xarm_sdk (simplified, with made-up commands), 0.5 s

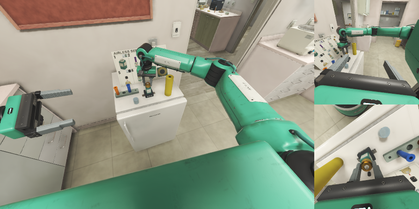R 682 -74 866, -1 0 -100, 25 97 0, 34. L 384 209 1069, 26 -95 -19, -96 -24 -12, 110. Base. Camera 129 -15 1323, 62 -14 -77, -22 -98 0
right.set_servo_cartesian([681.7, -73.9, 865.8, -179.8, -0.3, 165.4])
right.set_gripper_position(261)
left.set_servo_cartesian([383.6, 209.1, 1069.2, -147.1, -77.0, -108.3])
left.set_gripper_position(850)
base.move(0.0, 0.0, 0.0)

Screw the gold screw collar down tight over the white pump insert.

right.set_servo_cartesian([681.3, -74.5, 864.8, -179.7, 0.1, 101.2])
right.set_gripper_position(193)
left.set_servo_cartesian([383.6, 209.2, 1069.3, -146.8, -77.0, -108.6])
base.move(-0.1, 0.0, 0.0)
